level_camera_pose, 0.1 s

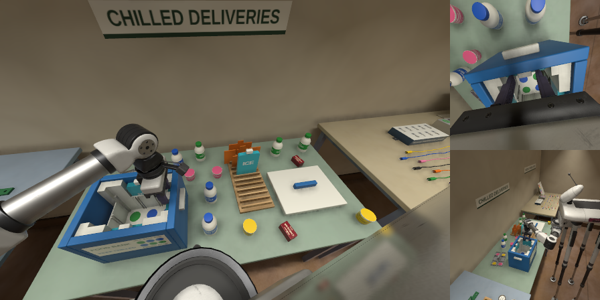R -194 443 254, 0 100 0, 16 0 -99, 43. Base. Camera 659, 0 70 72, 100 0 0
R451611313500600500516500401043 B500500500

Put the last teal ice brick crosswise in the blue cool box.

R454604315500600500515500401050
